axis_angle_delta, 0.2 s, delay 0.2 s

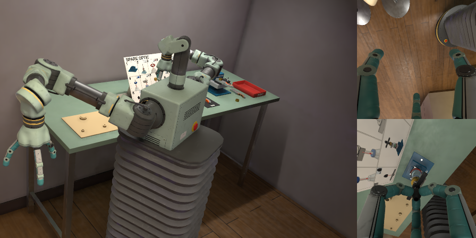R 363 -545 171, 0 0 -100, -93 38 0, 13, tips 0 -15 131, 13 7 132, -13 7 132. L 187 578 258, 0 0 -100, 0 -100 0, 142, tips 0 82 147, 71 -41 147, -71 -41 147. Base. Camera -564 1287 987, 35 -82 -45, -87 -46 18

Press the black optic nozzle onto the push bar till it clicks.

right position: -0.1 0.0 -1.1; rotation: -0.71 -0.69 -0.18 0.1; gripper: 0.0; thumb: 0.0 0.9 -0.6; index: -1.3 -0.7 -0.9; middle: 1.4 -0.6 -0.9
left position: 0.0 0.0 0.0
base: 0.0 0.0 0.0
